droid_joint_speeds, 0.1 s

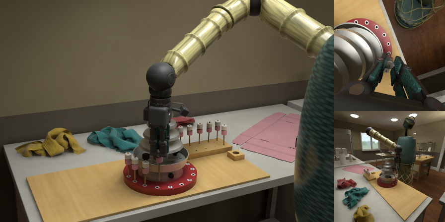R joints 115 24 59 116 104 64 62, 616 14 171, 0 -1 -100, -33 94 -1, 18. Torso joints 774. Base. Camera -53 1019 715, 51 -79 -33, -84 -55 3

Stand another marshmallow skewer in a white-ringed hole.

[0.00, -0.01, 0.01, -0.02, 0.01, 0.01, -0.01, 0.87, 0.000, 0.000, 0.000, 0.00]
